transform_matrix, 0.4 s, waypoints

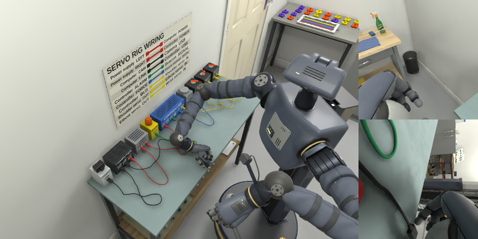R 357 -128 13, -23 63 -74, -94 -35 0, 14, tips 15 26 125, 15 67 125, 6 44 74, -10 40 66, -21 39 60. L 500 261 382, 22 -41 -88, -91 -42 -3, 9, tips 16 -30 124, 15 -64 125, 6 -43 74, -10 -40 66, -22 -39 59. Base. Camera 704 581 1172, -18 -66 -73, -96 27 0
right matrix: 0.257 -0.939 -0.230 0.357 -0.698 -0.345 0.628 -0.128 -0.669 0.000 -0.744 0.013; gripper: 0.014; thumb: 0.015 0.026 0.125; index: 0.015 0.067 0.125; middle: 0.006 0.044 0.074; ring: -0.010 0.040 0.066; little: -0.021 0.039 0.060
left matrix: 0.360 -0.906 0.221 0.500 -0.807 -0.421 -0.414 0.261 0.469 -0.030 -0.883 0.382; gripper: 0.009; thumb: 0.016 -0.030 0.124; index: 0.015 -0.064 0.125; middle: 0.006 -0.043 0.074; ring: -0.010 -0.040 0.066; little: -0.022 -0.039 0.059
base: 0.000 0.000 0.000

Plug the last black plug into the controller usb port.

right matrix: 0.249 -0.943 -0.218 0.357 -0.704 -0.331 0.628 -0.129 -0.665 -0.003 -0.747 0.012; gripper: 0.007; thumb: 0.015 0.031 0.125; index: 0.015 0.063 0.125; middle: 0.006 0.043 0.074; ring: -0.010 0.041 0.065; little: -0.022 0.039 0.060
left matrix: 0.360 -0.906 0.221 0.500 -0.807 -0.421 -0.414 0.261 0.469 -0.029 -0.883 0.382; index: 0.015 -0.063 0.125; little: -0.021 -0.039 0.060
